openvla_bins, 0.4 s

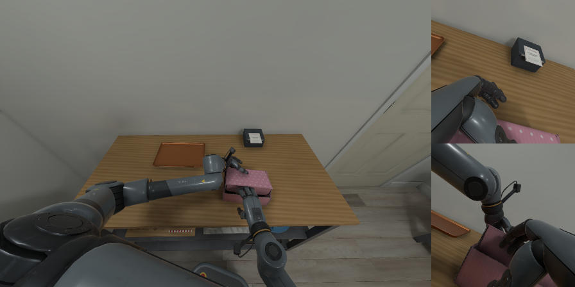R 102 240 605, -23 12 97, 5 -99 13, 57, tips 17 9 123, 27 83 125, 6 83 125, -16 84 121. L 133 122 728, 82 46 35, 20 34 -92, 72, tips 18 -2 124, 27 -90 125, 6 -90 124, -16 -90 121. Base. Head 18 45. Camera 697, 0 -71 -71

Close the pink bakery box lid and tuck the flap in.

145 120 95 115 127 130 154 128 128 128 128 128 128 128 128 128 128 127 127 131 134 131 158 146 141 180 127 126 128 128 128 128 128 128 128 128 128 128 128 128 128 128 128
